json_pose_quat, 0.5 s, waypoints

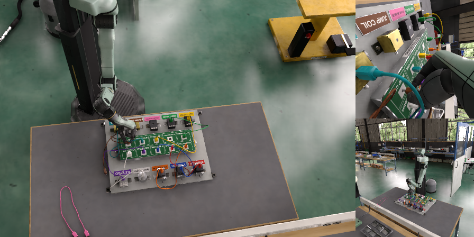R 438 -457 871, 33 -54 -77, 84 54 -2, 1, tips 18 41 149, 21 69 151, 8 54 76, -14 52 67. Base. Camera 902 -1220 2754, -13 47 -87, 92 39 8
{"arm": {"position": [0.438, -0.457, 0.871], "rotation": [0.293, 0.448, 0.828, -0.170], "gripper": 0.001, "thumb": [0.018, 0.041, 0.149], "index": [0.021, 0.069, 0.151], "middle": [0.008, 0.054, 0.076], "ring": [-0.014, 0.052, 0.067]}, "base": [0.000, 0.000, 0.000]}

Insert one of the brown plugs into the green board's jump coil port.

{"arm": {"position": [0.438, -0.458, 0.867], "rotation": [0.292, 0.447, 0.830, -0.159], "gripper": 0.000, "thumb": [0.021, 0.051, 0.146], "index": [0.023, 0.060, 0.148], "ring": [-0.014, 0.051, 0.068]}, "base": [0.000, 0.000, 0.001]}
